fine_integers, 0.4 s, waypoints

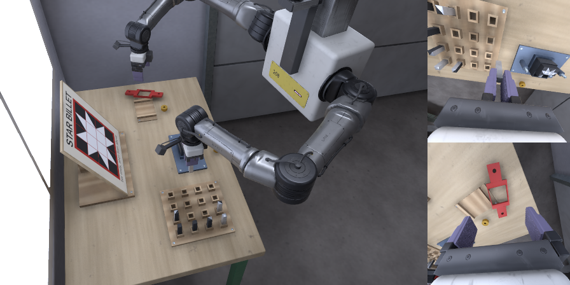R 465 -452 139, 0 0 -100, -60 -80 0, 94. L 514 68 156, 0 0 -100, -25 -97 0, 12. Camera 862 683 1034, -38 -55 -75, -86 51 7
46530,-45238,13918,29790,-9940,27,9394,51391,6848,15582,-31150,3922,-7,1213

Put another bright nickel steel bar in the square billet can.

46528,-45242,13915,29797,-9940,32,9394,44277,-7116,14506,-31189,3944,-3,912
